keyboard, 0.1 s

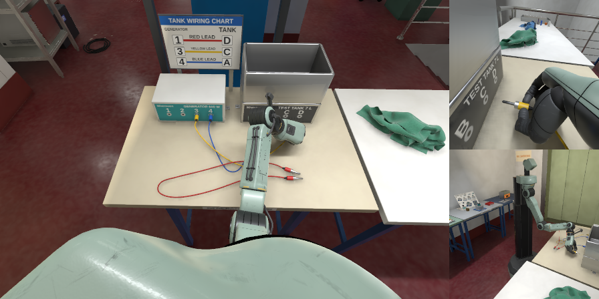R 262 712 586, 8 88 47, 97 3 -23, 2, tips 22 40 128, 24 69 131, 8 53 75, -13 52 67. Base. Head 39 55. Camera 741, 0 81 58, 100 0 0

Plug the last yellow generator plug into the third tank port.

> r3 q3 x2 thumb 0 -1 1 index 0 1 1
